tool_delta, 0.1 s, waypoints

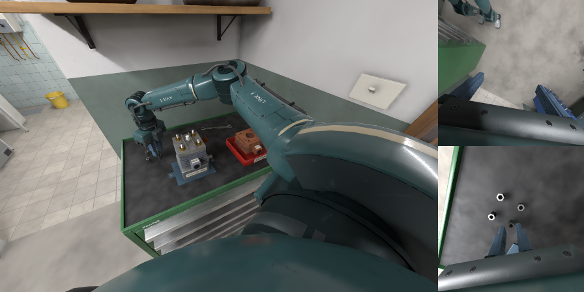R -253 417 436, 0 100 0, 40 0 92, 22. L -521 189 -157, 0 100 0, -70 0 -72, 110. Base. Head -46 42. Camera 464, 0 67 75, 100 0 0

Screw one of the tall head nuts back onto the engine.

R500501525500500499500 L500500500 B499500500 E500500
